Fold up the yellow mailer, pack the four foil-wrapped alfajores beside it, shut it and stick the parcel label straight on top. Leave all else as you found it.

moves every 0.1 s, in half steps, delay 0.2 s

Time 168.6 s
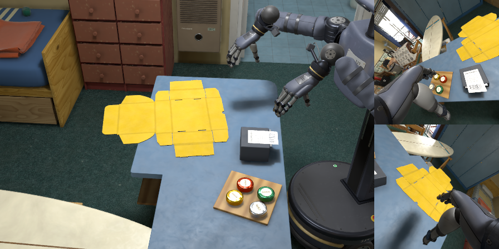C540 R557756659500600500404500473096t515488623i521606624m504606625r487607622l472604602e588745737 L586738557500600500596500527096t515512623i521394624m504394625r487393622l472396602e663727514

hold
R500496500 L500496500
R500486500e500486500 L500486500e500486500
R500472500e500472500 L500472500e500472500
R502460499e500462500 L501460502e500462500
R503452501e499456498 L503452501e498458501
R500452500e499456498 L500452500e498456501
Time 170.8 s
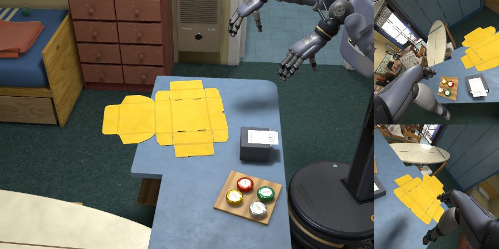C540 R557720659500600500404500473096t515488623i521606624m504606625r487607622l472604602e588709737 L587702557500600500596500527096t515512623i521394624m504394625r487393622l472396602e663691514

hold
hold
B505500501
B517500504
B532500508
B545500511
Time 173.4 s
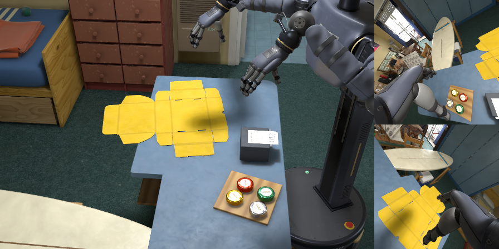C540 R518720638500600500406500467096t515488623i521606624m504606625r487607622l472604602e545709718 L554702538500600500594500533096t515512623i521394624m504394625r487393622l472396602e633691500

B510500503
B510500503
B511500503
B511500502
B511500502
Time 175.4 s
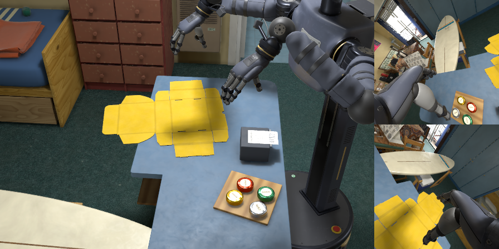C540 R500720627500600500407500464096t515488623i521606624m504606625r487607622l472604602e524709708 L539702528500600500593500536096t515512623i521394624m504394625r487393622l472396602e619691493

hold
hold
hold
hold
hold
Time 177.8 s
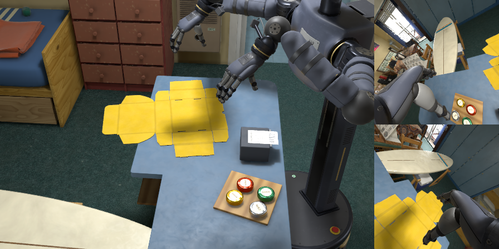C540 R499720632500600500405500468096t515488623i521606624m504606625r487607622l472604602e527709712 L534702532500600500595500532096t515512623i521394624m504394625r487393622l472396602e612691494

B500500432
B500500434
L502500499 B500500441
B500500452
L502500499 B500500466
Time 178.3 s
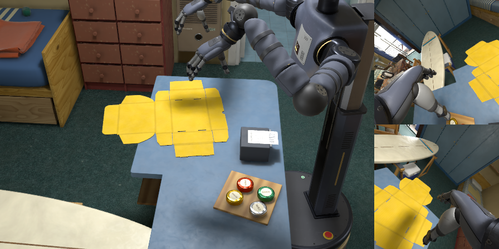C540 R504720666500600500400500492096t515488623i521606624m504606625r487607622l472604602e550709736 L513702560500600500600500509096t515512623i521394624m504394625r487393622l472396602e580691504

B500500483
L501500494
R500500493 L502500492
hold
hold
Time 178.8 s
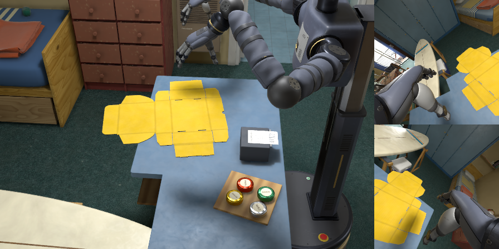C540 R509720680500600500400500503096t515488623i521606624m504606625r487607622l472604602e562709745 L506702574500600500600500498096t515512623i521394624m504394625r487393622l472396602e567691510

hold
hold
R500498500
hold
hold
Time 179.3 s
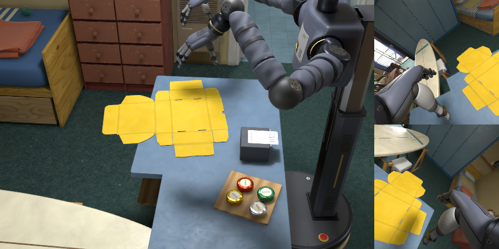C540 R508720679500600500400500502096t515488623i521606624m504606625r487607622l472604602e562709745 L507702573500600500600500498096t515512623i521394624m504394625r487393622l472396602e567691510

hold
Lm500502500
Li498500500m500519499r500511501l500502501
Li496500500m500544485r500542494l502524507
Li495500500m501556462r502564467l506554496
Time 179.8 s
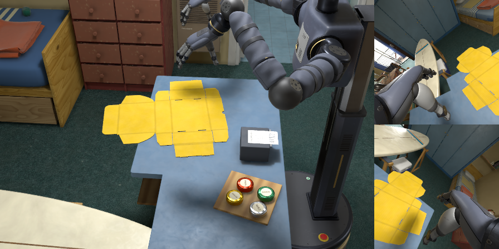C540 R508720679500600500400500502096t515488623i521606624m504606625r487607622l472604602e562709745 L507702573500600500600500498096t515512623i521394624m504394625r487393622l472396602e567691510

Lm502542456r503552448l507562468
Li498500500m502519468r502524453l504539454
Ll502512462
Lm501501494r500500493
Lm500500495r500500498
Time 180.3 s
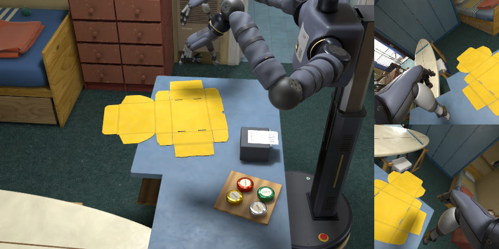C540 R508720679500600500400500502096t515488623i521606624m504606625r487607622l472604602e562709745 L507702573500600500600500498071t515512623i516396624m506456582r490460575l478462577e567691510

Rm500498500 Lr500500498l500500498
Ri498500500m500481499r500489501l500498501
Ri496500500m500456485r500458494l502476507
Ri495500500m502444462r502436467l506446496
Rm502458456r503448447l507438468
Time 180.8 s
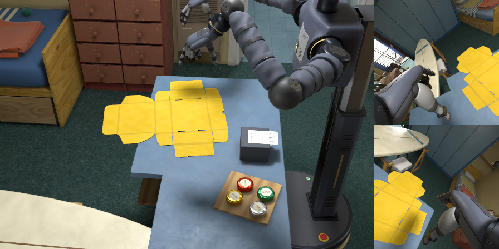C540 R508720679500600500400500502096t515488623i521606624m504601625r487605622l472604603e562709745 L507702573500600500600500498072t515512623i516395624m506457574r490460566l478461560e567691510

Ri498500500m502481468r502475456l504461454
Rl502488462
Rm500499493
Rm500500495r500501495l501501494 Lt500499500i500501500
R497516492501490502500 L506522513500504500500t500491501i500509501
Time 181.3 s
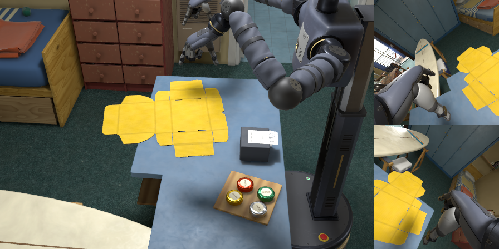C540 R508720679500600500400500502071t515488623i516605624m506544579r490539571l478538565e562709745 L507702573500600500600500498072t515512623i516395624m506457574r490460566l478461560e567691510

R492544484502476503500l500500499 L516556532501508502500t500489501i500511501
R487562477504466502500 L522578545501510502500t500486500i499515497
R486566475505464504500 L523582547501512504500t500488495i500514490
R487564477503464505500 L523582547501514504500t500487487i501515483
R489564476503464505500 L524582549501512502500t501488484
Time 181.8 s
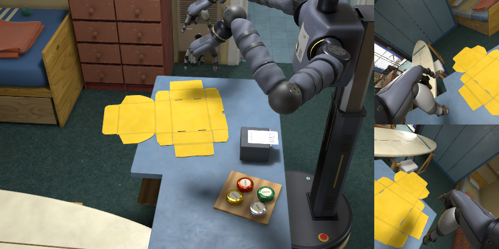C540 R507728676499600502401499487072t515488623i516605624m506544574r490540567l479539560e563714745 L510712579499600500600501493054t515501624i515407625m506457574r490460566l478461560e567695509

R489564476503464505500 L524580549501512502500t500495491i500503493e491526504
R488566474502464503500 L523582547502512503500t500497495i499499500
R486566475502464503500 L523582547502512503500t499495499i500504500m500500499r500500499l501500499
R486564475503464505500 L523582547501512502500t500498497i500501499m500500501r500499500l501500500
R489564476503464505500 L523580547501514502500t500495499i501506497m500500499r500500499l501500499
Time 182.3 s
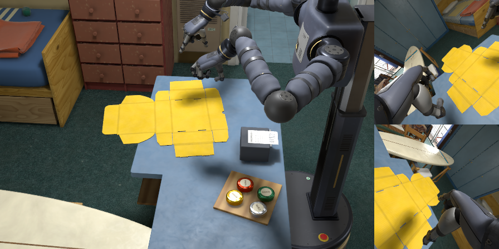C540 R503746670494600504411496454072t515488623i516605624m506544574r490540566l479539560e565723746 L516735592496600501598504481032t516486610i516422608m506457574r490460566l478461560e565704510

R489564476503464505500 L523580547502514503500t500501498i500499499m500500501r500500501l500500501
R489564476503464505500 L524582549502512503500t500501499e480542525
R488564474502464503500e494518487 L524582549499512503500e479544526
R486564475504464502500 L523580547499512503500e481548529
R487562477505464504500 L523582547502512503500l500500499e486554530
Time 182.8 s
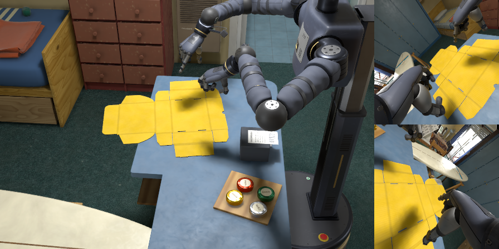C540 R500764663488599505433495426072t515488623i516605624m506544574r490540566l479539560e566731744 L522758605494600503595507470028t516483607i516424607m506457574r490460566l479461560e560715515

R489564476503464505500 L523582547502512503500e487554532
R487564477503464505500 L523580547502512503500e490554535
R487564477503464505500 L523580547502512503500e494556535
R489564476503464505500 L523582547501512502500e497556535
R489564476503464505500 L523582547499512503500e499556539
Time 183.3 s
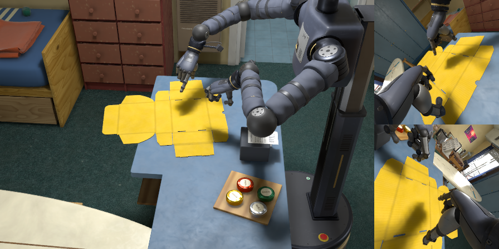C540 R496782656484599503461497408072t515488623i516605624m506544574r490540566l479539560e562736738 L529780618492600504591509459029t516484607i516423607m506457575r490460566l478461559e555729525

R486564475503464505500 L523580547501512504500e502554539
R491548482502474503500 L519560533502510503500e503538527
R497520492501488502500 L509526513e502516511
Le503504501
hold
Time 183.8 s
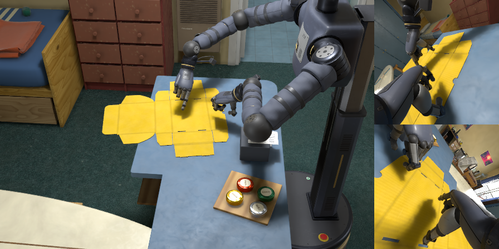C540 R493798650480598500492499400072t515488623i516605624m506544574r490540566l479539560e558743728 L534801630490599506585512449029t516484607i516423607m506457575r490460566l478461559e555743534

hold
hold
hold
hold
L498498501
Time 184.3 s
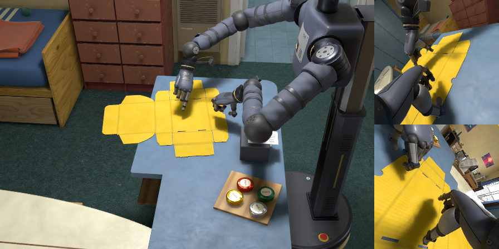C540 R493798650479598500493499400072t515488623i516605624m506544574r490540566l479539560e558743727 L535801631490599507585512449029t516484607i516423607m506457575r490460566l478461559e555744534

hold
L500500500
hold
hold
R500500500 Le519526497
Le539552494
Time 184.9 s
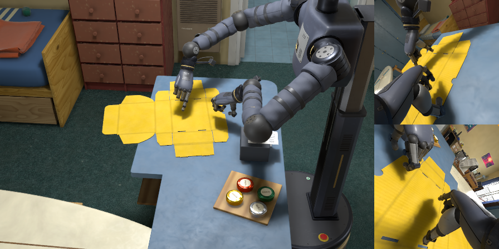C540 R493798650479598500493499400072t515488623i516605624m506544574r490540566l479539560e558743728 L534801631490599507585512449029t516484607i516423607m506457575r490460566l478461559e555744534

Le547560496
Le548556500
Le550554503
Le553556508
Le554554513
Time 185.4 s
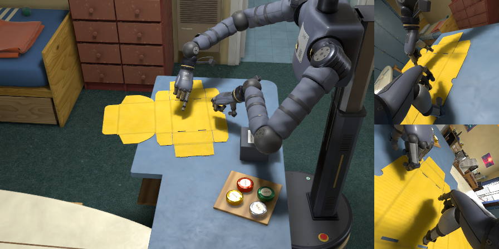C540 R493798650479598500493499400072t515488623i516605624m506544574r490540566l479539560e558743727 L534801631490599507585512449029t516484607i516423607m506457575r490460566l478461559e565755533

Le554552517
Le556550521
Le554546524
hold
Le513510508
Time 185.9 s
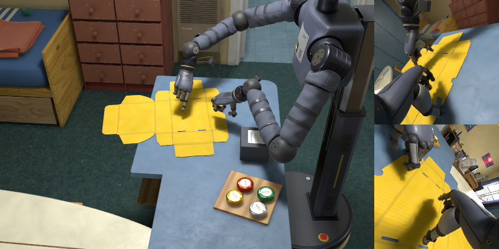C540 R493798650479598500493499400072t515488623i516605624m506544574r490540566l479539560e558743727 L534801631490599507585512449029t516484607i516423607m506457575r490460566l478461559e579770537

hold
hold
hold
R500508500t500505501i500496501 L500504500
R500518500t500512501i500489501 L500510500
R500524500t500515503i500486503m500500499r500500499l500500499 L500512500
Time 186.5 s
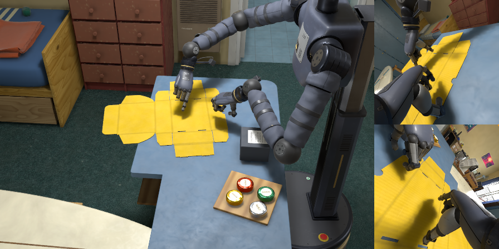C540 R493799650479598500493499400072t515488623i516605624m506544574r490540566l479539560e558743727 L534801631490599507585512449029t516484607i516423607m506457575r490460566l478461559e584773539

R500524500t500503500i500496500m501500500l501500500 L500510500
R501522502t500507501i500492501 L502512499
R501520502t501522500i501478500m500500498r500501498l500500498 L502512499
R500522500t500502500i500497500m499500500r500501500l500500501 L500510500
R500522500t499494499i499508499r500500501l500500501 L500510500
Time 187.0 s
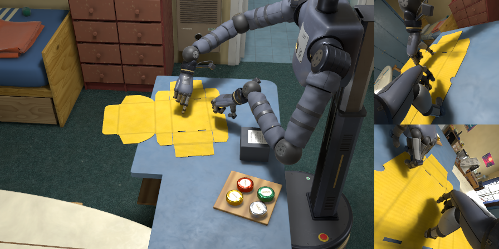C540 R492804650479598500493499400054t515500625i516593626m507544574r490540566l479539559e559745726 L534804631489599507585512449029t516484607i516423607m506457575r490460566l478461559e585774539

R500526500t499486499 L501512502
R501532504502500499500t500486498m500500501 L498512501
R499534510t500487498
Rt502487498
Rt502487499
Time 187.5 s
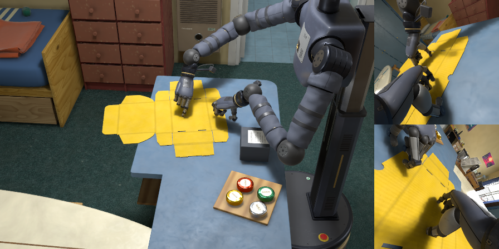C540 R493807648478598501493499400048t513505625i515594626m506543574r490540566l479539560e559747724 L535807630489599507585513449029t516484607i516423607m506457575r490460566l478461559e586774539

Rt503490499
Rt504491499
Rt503499500i500496501
Rt503512502i501488502m500500498r500500498l500500498 L494502502
Rt502523502i501479501m500500497r500500497 L492504503
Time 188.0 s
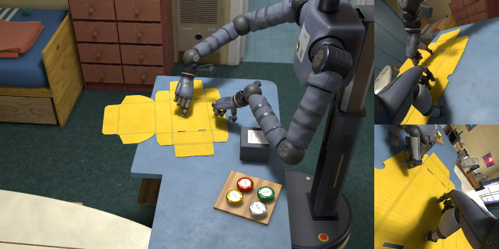C540 R493807648478598500494499400060t513494624i515596625m506543574r490540566l479539560e559747724 L535807631489599507585513449029t516484607i516423607m506457575r490460566l478461559e586774539

Rt503530501i502472500l501500497
Rt503534500i503469499m501500497r500500497l501501497
Rt503529499i503475498m501500497r500500497
Rt504515500i502490500m500500497r500500497l501500498
R506538506t504502500i501505501m500500497r500500497l500500498 L494510502
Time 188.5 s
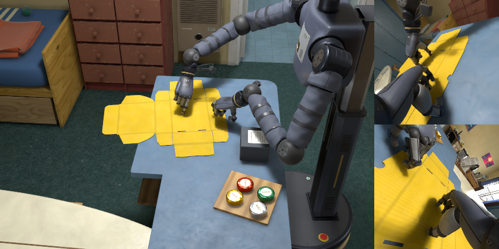C540 R492807649478598500493499400037t511509625i515579626m506544571r490540563l479540556e559747725 L535807631489599507585513449029t516484607i516423607m506457575r490460566l478461559e586774539

R510548505t504496500i500510501m500500497l500500498 L494524502
R513554506t504493500i500513500m500500497r500501497l500500498 L486528500
R513554506t505492500i501515500l500501498 L470518498
Rt505490501i501516501r500502499l500501500 L467502497
Rt506489501i501516501m500500502r500501501l500500501 L477492498
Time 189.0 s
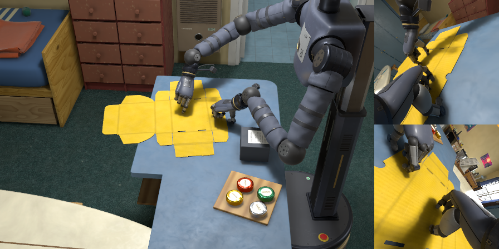C540 R493807649476597500492498400030t509514624i514575625m506544566r490540559l479540553e560747725 L533811631489599507585513449029t516484607i516423607m506457575r490460566l478461559e587775539

Rm500500503r500500503l500499503 L490492499500498500500
Rt506488500i501517500m500500504r500499503 L506494501t497496498
Rm500500503r500499503l501499503 L511504502t497496498
Rm500500503r500500502 L506514501t499499499
Rt507488500r500500502 L490514499t500501500
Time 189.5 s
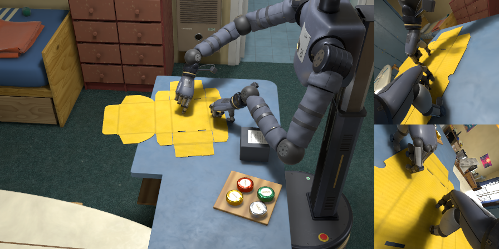C540 R493807649476597499493498400031t508513624i514576626m506543569r490541561l478540555e560748726 L533809631489599507585513450028t516483607i516423607m506457575r490460566l478461559e586775540

Rm500500502l500500501 L473508499
Ri502517500r500500501l500500501 L470500498
Rr500500501 L480492499
Rm500500501l500500501 L481482500e482490498
Rt507489501 L478468500t497497499
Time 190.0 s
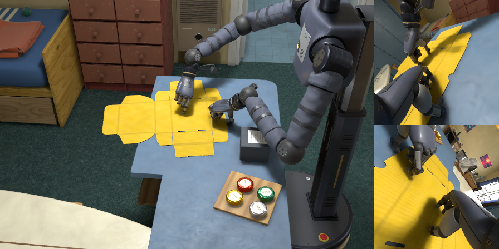C540 R493807649476597499493497400033t508512624i513577625m506543572r490541563l479539557e560748726 L532811631490599506585512449031t518486608i516423607m506457575r490460566l478461559e586775540

Ri502515500 L470460498
Rr500500501 L457452497t496496498
L445452496500496500500t495495497
L432462494500488500500t494494496
L428480492497480499500t494493496
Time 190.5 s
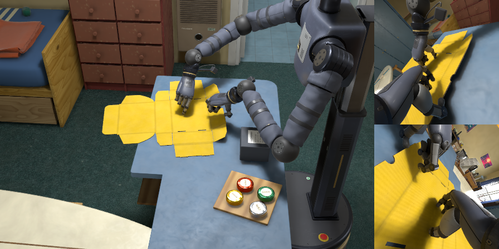C540 R493807649476597500493498400039t508508624i513581625m506543572r490541564l479539558e560748725 L528801630490599507586512450032t519487608i516423607m506457575r490460566l478461559e581772540

L424496490497472499500t494494497
L426512489500466500500
L430518488500464500500
L437526488500468500500t498501499
L440536492500476500500t499502500e489502524
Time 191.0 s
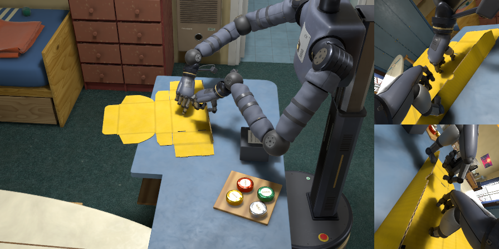C540 R493807649476597500493498400039t508508624i513582625m506543572r490541565l479539558e560748725 L512796628488599504595512472025t514480605i516423607m506457575r490460566l478461559e574771547

L445546493500486500500
L453556495t500502500
L463556495t500501500
L470554494t501500500
Lt502500500
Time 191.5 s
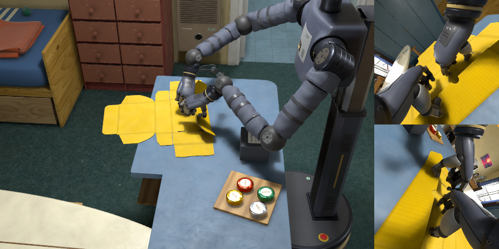C540 R494807649476597500493498400042t507508624i512585625m506543572r490541565l479539558e560748725 L501802627487599503598513486029t513483606i516423607m506457575r490460566l478461559e572772554

hold
Lt503499500
Lt503498500
hold
Lt504498499
Lt504497499
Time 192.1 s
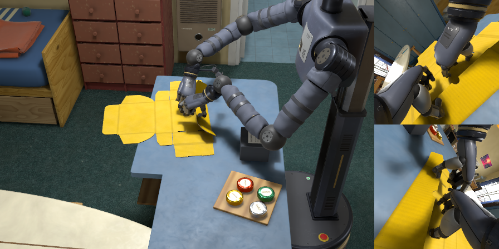C540 R495807649475597500493498400044t506506624i512587625m506543572r490541565l479539558e560748725 L501802627489599502598511486030t514485607i516423607m506457575r490460566l478461559e571772555

hold
hold
hold
Lt504497499
hold
Lt504497500
Lt504497500
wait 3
Lt504496499
hold
hold
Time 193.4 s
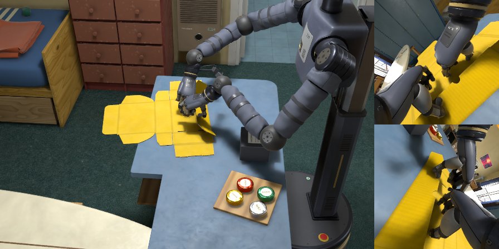C540 R495807649476597500493498400044t506506624i512587625m506543572r490541565l479539558e560748725 L501802626489599502598511486029t516484607i516423607m506457575r490460566l478461559e571772554

Lt504496500
hold
hold
hold
hold
Lt504495499
hold
hold
hold
Lt503495500
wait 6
Lt504494499
hold
hold
hold
Lt504494500
hold
hold
L478542500
L490524499
L501506502
L515490505
L530480506t502495500
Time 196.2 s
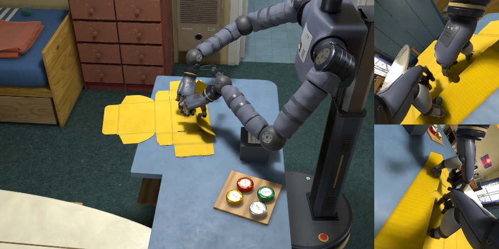C540 R494807649476597499493498400045t506505624i513587625m506543572r490541565l479539558e560748725 L501802626489599502598511486028t517483607i516423607m506457575r490460566l478461559e571772554

L544484505500502500500t500498500
L549494502500506500500t499500500e519504481
L549502502500508500500t499502500e521504477
L546504501499508498500t498502500
L544504502501506497500t498504500
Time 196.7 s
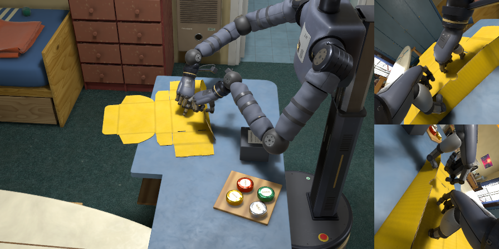C540 R494807649477597499493498400045t508505624i514587626m506543572r490541565l479539558e560748726 L512797627488599502598513485024t519478607i516423607m506457575r490460566l478461559e575774551

L535504503501504497500t498504500
L527504504
L514506503
L501506502
hold
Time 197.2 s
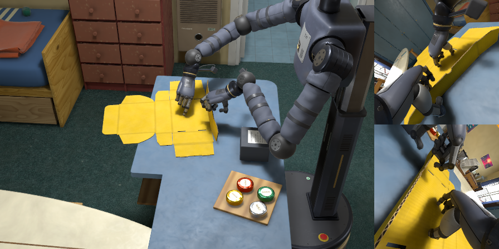C540 R494807649477597499493498400045t508505624i514587626m506543572r490541565l479539558e560748725 L525796627488599503597512480028t516483607i516423607m506457575r490460566l478461559e580775548

hold
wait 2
L488508500500500500500
L488510500
hold
hold
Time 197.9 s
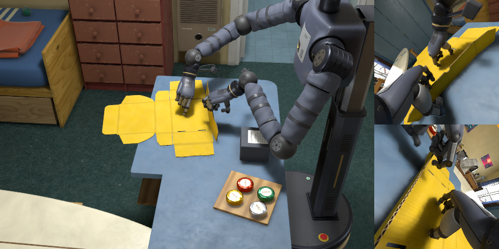C540 R494807649477597499493498400045t508505624i514587626m506543572r490541565l479539558e560748725 L526796627488599503597513480029t516483607i516423607m506457575r490460566l478461559e581776548

hold
L466504503499504498500
L441502505499508498500
L429502505500508500500
L432506501e471482502
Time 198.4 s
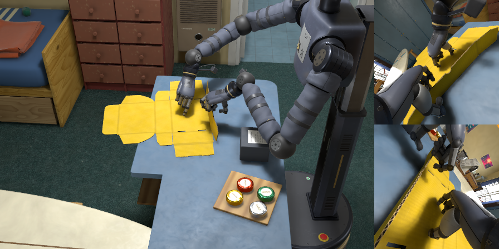C540 R494807649477597499493498400045t508505624i514587626m506543572r490541565l479539558e560748725 L522797627488599502597512478029t516483607i516423607m506457575r490460566l478461559e580775548

L434512498502494499500
L436520494502486499500
L441532493500484500500
L446540494500486500500
L453550497t499499500
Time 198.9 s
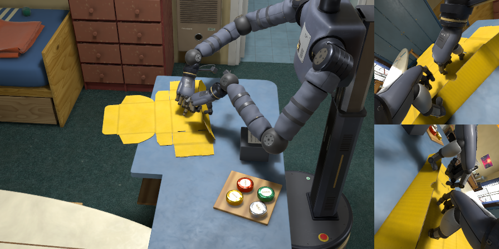C540 R494807649477597499493498400045t508505624i514587626m506543572r490541565l479539558e560748725 L506799627488599503598512482029t516484607i516423607m506457575r490460566l478461559e573772551

L460554497
L468554495
L470554494497498499500t500495499
hold
Lt501494498
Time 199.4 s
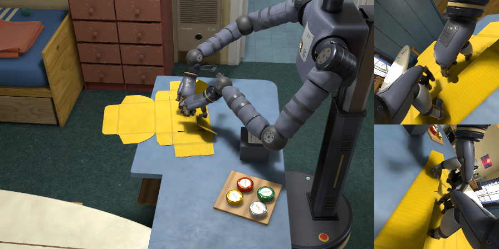C540 R495807649476597500493498400046t506505624i512588625m506543572r490541565l479539558e560748725 L501802627488599503598512486032t515487608i516423607m506457575r490460566l478461559e572772554

Lt501493498
hold
Lt501492498
Lt501492498
Lt501492498
Lt501491498
hold
Lt502491497
Lt502490497
